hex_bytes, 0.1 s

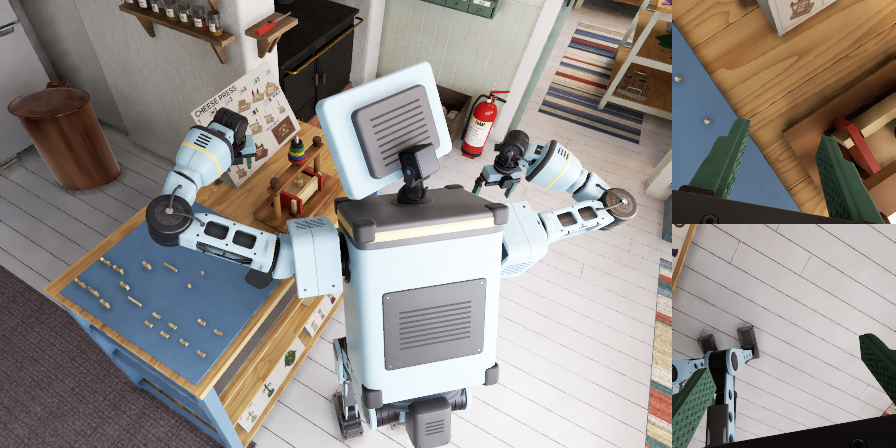R 546 954 954, 0 100 1, 98 0 21, 110. L -259 868 964, -7 95 30, 97 -1 25, 51. Base. Camera 1892, 3 76 65, 100 -4 0

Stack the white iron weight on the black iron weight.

8008008008008008000007AD70F891808803806853800800800
